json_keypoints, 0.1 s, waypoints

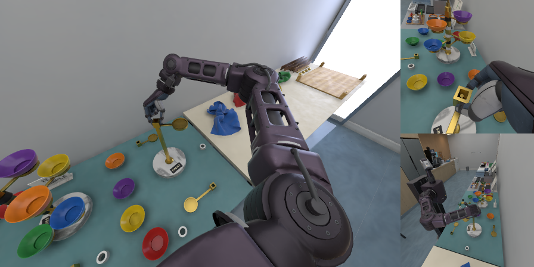R 493 -132 304, -44 22 -87, 58 81 -10, 9, tips 12 24 104, 13 54 105, 6 38 53, -8 36 47, -18 35 43. Base. Head -37 49. Camera 114 -49 650, 52 -39 -76, -60 -80 0
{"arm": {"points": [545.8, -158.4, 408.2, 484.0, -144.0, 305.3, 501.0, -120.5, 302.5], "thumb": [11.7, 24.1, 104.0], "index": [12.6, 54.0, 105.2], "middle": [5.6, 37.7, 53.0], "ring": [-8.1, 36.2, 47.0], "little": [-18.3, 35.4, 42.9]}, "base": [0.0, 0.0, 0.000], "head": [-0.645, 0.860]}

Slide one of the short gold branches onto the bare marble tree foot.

{"arm": {"points": [545.7, -158.6, 402.8, 486.5, -140.7, 299.5, 498.1, -124.6, 297.5], "thumb": [17.4, 58.7, 86.3], "index": [19.6, 21.5, 87.3], "middle": [5.5, 37.2, 53.7], "ring": [-8.2, 36.4, 46.9], "little": [-17.8, 34.2, 43.9]}, "base": [0.5, -0.6, 0.000]}
